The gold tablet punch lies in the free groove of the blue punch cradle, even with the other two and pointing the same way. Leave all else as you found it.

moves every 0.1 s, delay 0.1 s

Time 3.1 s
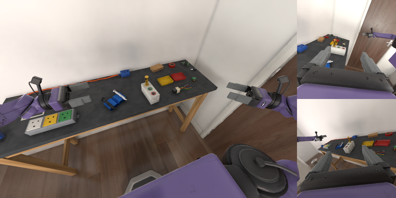C550 R595588341413507548549521585094e627565234 L437586336589507545545492411094e379549235

hold
L503501503500499500500
L508504507500498500494
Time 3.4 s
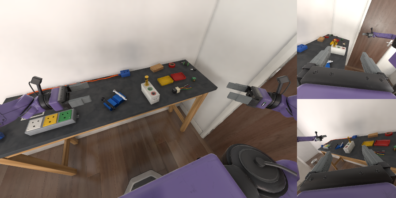C550 R595588341413507548549521585094e627565234 L437586336589507545545492411094e379549235

L517510514501496500500
L527516523502494500495
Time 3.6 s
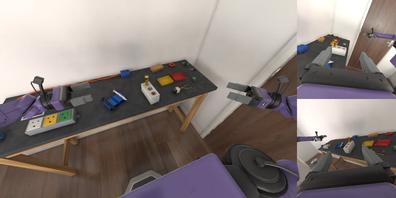C550 R595588341413507548549521585094e627565235 L440587338588507547547493412088e380549237

L535520530502492500500
L539522534502491500495
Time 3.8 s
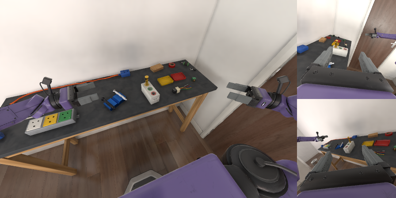C550 R595588341413507548549521585094e627565235 L446590343586506550551494414083e381551242

L540523535502490500500
L541523535502490500496
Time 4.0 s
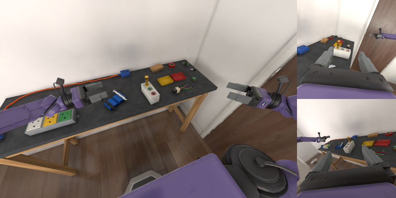C550 R595588341413507548549521585094e627565234 L453594349583505555555495417078e383554248

L541524535502490500500
L541524536502490500495
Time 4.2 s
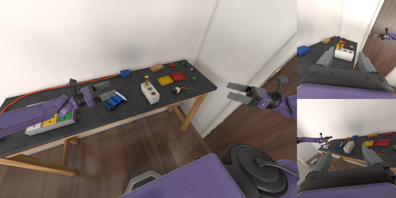C550 R595588341413507548549521585094e627565234 L460598356580505560560496420074e385558254

L541524536503489500500
L541523536503489500495e521541534
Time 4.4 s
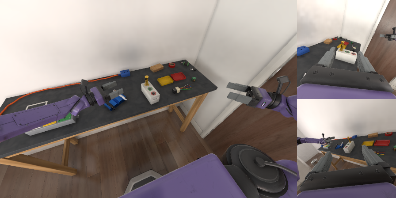C550 R595588341413507548549521585094e627565234 L467602362577504564564497423069e388564261

L540524535502489500500
L540523535502490500495
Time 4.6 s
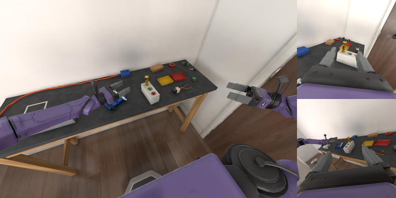C550 R595588341413507549549521585094e627565234 L475607368572503569569498428064e392572266

L539524535502490500500
L538522534502490500500
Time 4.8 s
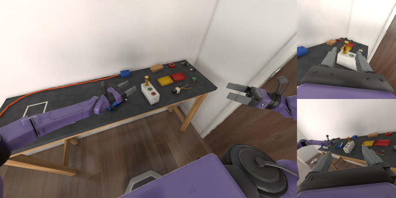C550 R595588341413507549549521585094e627565235 L482611375569502573573499431059e397579272

L532519529502491500500e535530522
L524514521502493499500
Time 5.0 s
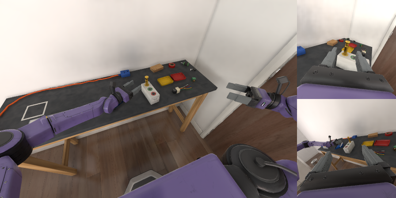C550 R595588341413507549549521585094e627565234 L488615380565501576576500435059e404586276

L514508513
hold
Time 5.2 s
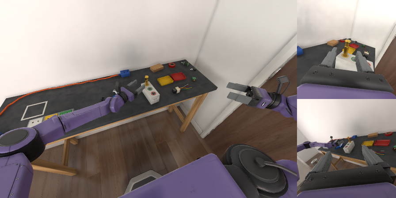C550 R595588341413507548549521585094e626565234 L491616383562500578578500438059e408587278

hold
hold
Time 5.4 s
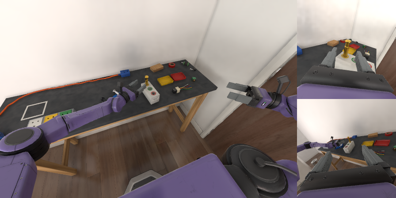C550 R595588341413507548549521585094e627565234 L492616383562500578578500438059e408588278

hold
L500501501500499501497
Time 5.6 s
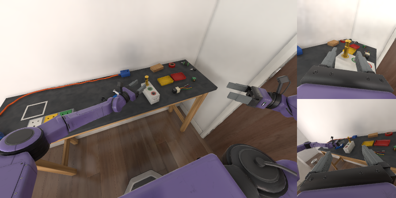C550 R595588341413507548549521585094e627565234 L492616383562500579579500438059e409588278

L503502503
L507504507
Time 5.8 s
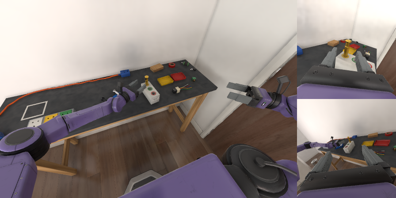C550 R595588341413507548549521585094e627565234 L492616384561500579579500439056e409588278

L512508513500500500491
L516511519500500500486
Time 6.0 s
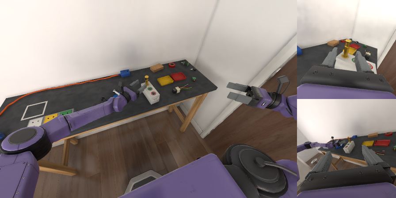C550 R595588341413507548549521585094e627565235 L494617386561500579579500439047e412589280

L519510522
L517507521
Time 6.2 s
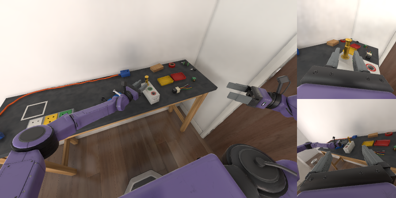C550 R595588341413507548549521585094e627565234 L497620389562500579579500438042e417590282

L513503515
L507501510
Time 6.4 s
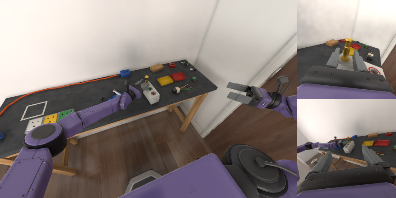C550 R595588341413507548549521585094e626565234 L500620393562500579579500438042e422591284

L503500505
hold
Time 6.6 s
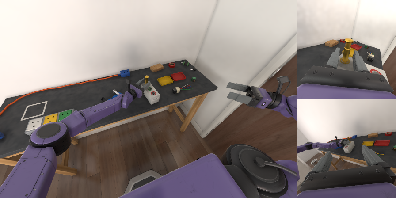C550 R595588341413507548549521585094e626565234 L501620394562500579579500438042e424591284

hold
L500500500500500500490
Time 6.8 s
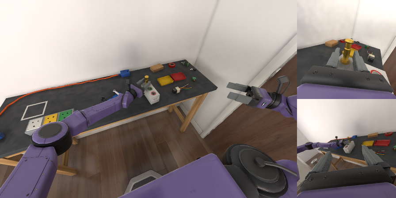C550 R595588341413507548549521585094e627565234 L501621394561500579579500439042e424591284

hold
hold
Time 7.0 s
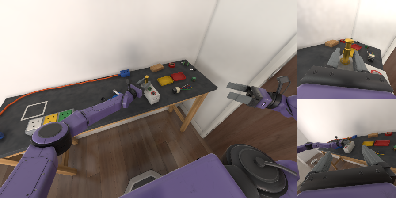C550 R595588341413507548549521585094e627565234 L501621394561500579579500439032e424591285

hold
L500500500500500500468
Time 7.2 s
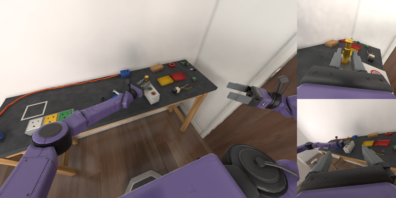C550 R595588341413507548549521585094e627565234 L501621394561500579579500439032e424591285

hold
hold
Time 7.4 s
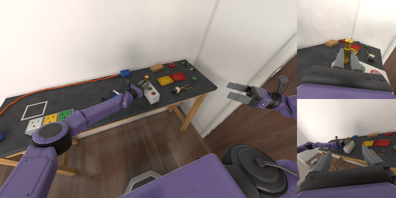C550 R595588341413507548549521585094e627565234 L501621394561500579579500439019e425591285

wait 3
Le499505498
Le497514495
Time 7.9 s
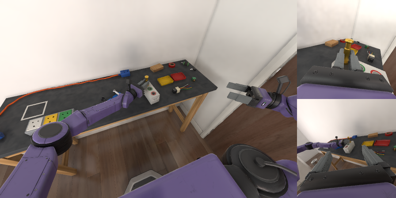C550 R595588341413507548549521585094e627565234 L501621394561500579579500439019e424591284

Le497523493
Le498527491
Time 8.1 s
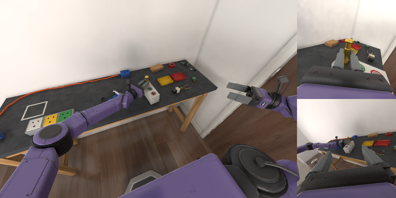C550 R595588341413507548549521585094e627565235 L501621394561500579579500439019e424594283

Le500526491
L499500500500500499500e502523492
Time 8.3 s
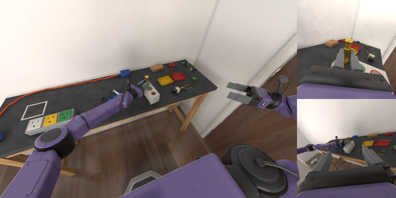C550 R595588341413507548549521585094e627565234 L501621394561500579579501439019e424599282

Le502519493
Le503516494
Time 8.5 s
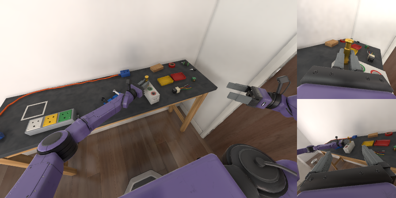C550 R595588341413507548549521585094e627565234 L501621394561500579579500439019e424603280

Le504514495
Le504512495
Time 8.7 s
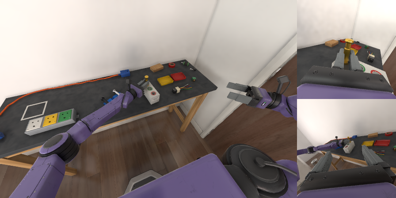C550 R595588341413507548549521585094e627565234 L500621394561500579579500439019e425605280

Le504511496
hold
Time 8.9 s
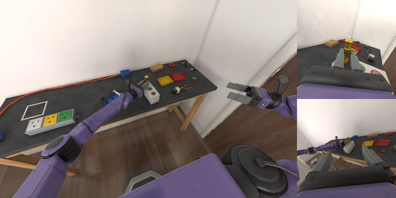C550 R595588341413507548549521585094e627565234 L500621394562500579579500438019e425607279

Le503509496
hold
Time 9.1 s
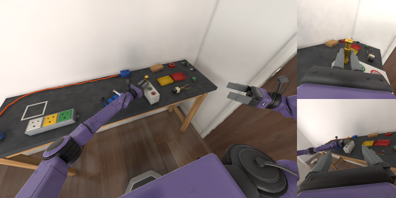C550 R595588341413507548549521585094e626565235 L500621394561500579579500439019e426608278

L500497500e502506497
L500492499e499501499
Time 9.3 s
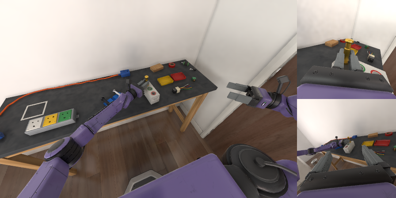C550 R595588341413507548549521585094e627565234 L500620394561500579579500439019e426609278

L500482500
L500471499
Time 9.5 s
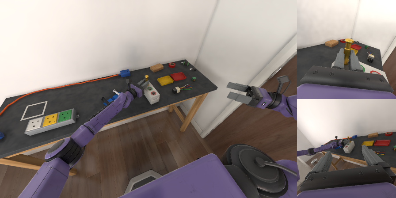C550 R595588341413507548549521585094e627565234 L501620394561500579579500439019e426610277

L500461499
L500457499
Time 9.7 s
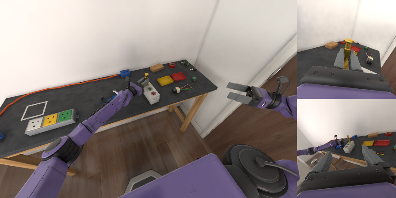C550 R595588341413507548549521585094e627565234 L501613394561500579579500439019e423606279

L498459500500499501500
L495466499498497502500
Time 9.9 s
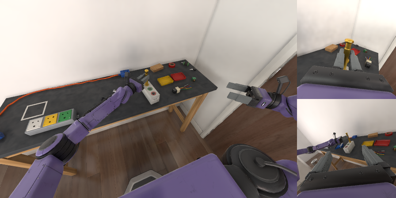C550 R595588341413507548549521585094e627565234 L501605394561500579579500439019e421601280

L490478498495494504500
L484490497491490505500e482474501
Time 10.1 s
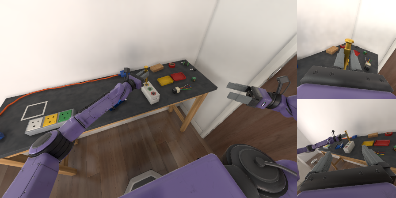C550 R595588341413507548549521585094e627565234 L499600394559503581581500441019e418597280

L480501496489487507500e483472501
L477507496487485507500e485472500
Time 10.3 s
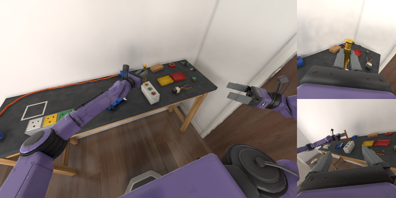C550 R595588341413507548549521585094e627565234 L496600393552511585585499447019e415592281

L476509495486484507500
L476510495485484507500
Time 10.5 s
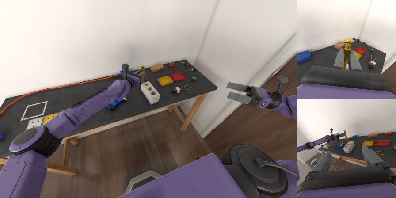C550 R595588341413507548549521585094e627565234 L492602392543520588590499456019e413588280

L476510494485484507500
L476510494485484506500
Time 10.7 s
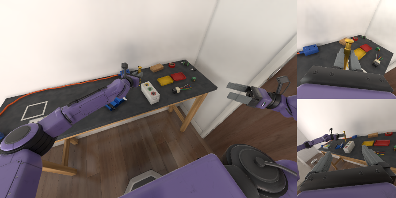C550 R595588341413507548549521585094e627565234 L487604391534530589594500465019e412583281

L476510493485484505500
L476510493484484504500
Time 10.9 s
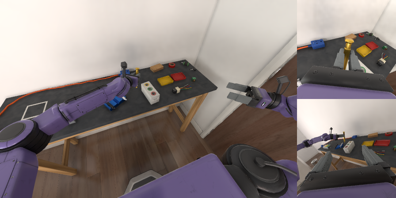C550 R595588341413507548549521585094e627565234 L484605391526537589596500472019e412581281

L476511493484484503500
L476511493484484502500
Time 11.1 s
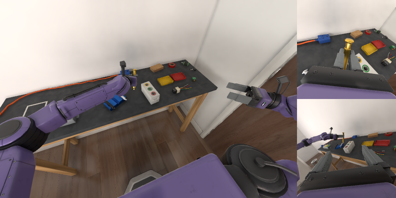C550 R595588341413507548549521585094e627565234 L479608389514548586599500484019e412575281

L477511492484484501500
L477510492484484501500
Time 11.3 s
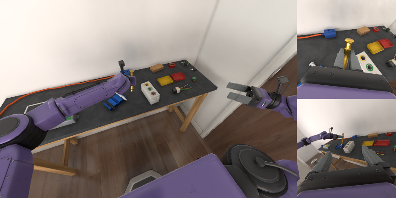C550 R595588341413507548549521585094e627565234 L475610388506556582600499494019e413572282

L477511491483484500500
L478511491484484499500
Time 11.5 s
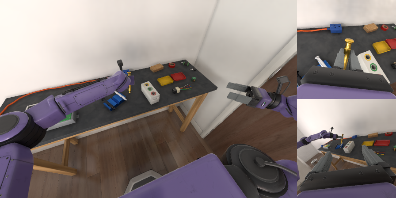C550 R595588341413507548549521585094e627565234 L470612386498564577600500504019e415570282

L478511490484484498500
L478511491484484498500
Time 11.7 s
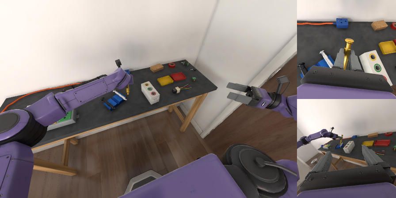C550 R595588341413507548549521585094e627565234 L466614384491572569599499514019e416569283

L478511490484484497500
L479511490484484496500
